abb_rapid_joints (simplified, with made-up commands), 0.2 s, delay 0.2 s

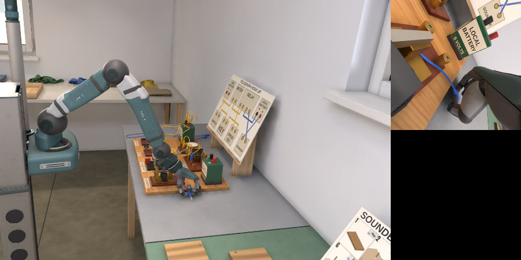R joints 27 43 111 -17 -29, 571 -267 2, 0 -32 -95, 100 -8 3, 0, tips 17 35 105, 18 57 108, 6 43 69. Torso joints 649. Base. Camera 38 -1443 755, 39 86 -33, 92 -39 7
MoveAbsJ [27.3,43.3,111.1,-16.6,-28.8], v10, fine, tool0;
g_MoveTo 0.3;
Set_thumb [17.3,34.9,105.3];
Set_index [18.4,57.1,107.8];
Set_middle [6.2,43.3,68.5];
Set_torso [649.0];
Set_base [0.0,0.0,0.0];

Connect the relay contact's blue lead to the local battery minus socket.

MoveAbsJ [27.2,43.0,111.1,-16.4,-28.8], v10, fine, tool0;
g_MoveTo 0.7;
Set_thumb [18.4,33.6,105.7];
Set_index [18.4,55.2,106.9];
Set_middle [6.3,44.3,65.6];
